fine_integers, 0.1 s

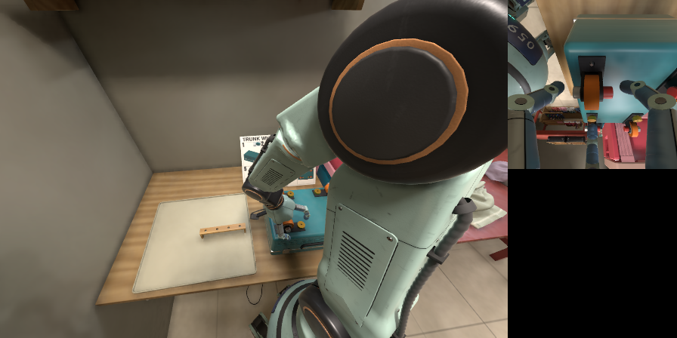R 201 -129 205, -24 -40 -88, 52 -82 23, 92, tips 0 -55 147, 48 26 147, -45 26 147. Base. Camera 38 160 757, 58 -44 -69, -60 -80 0
20084,-12943,20510,26661,7046,-4942,9168,0,-5472,14689,4773,2604,14695,-4541,2622,14705,0,0,0

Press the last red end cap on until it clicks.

20084,-12943,20710,26661,7048,-4942,9089,0,-5347,14614,4661,2628,14615,-4618,2653,14700,5,5,0
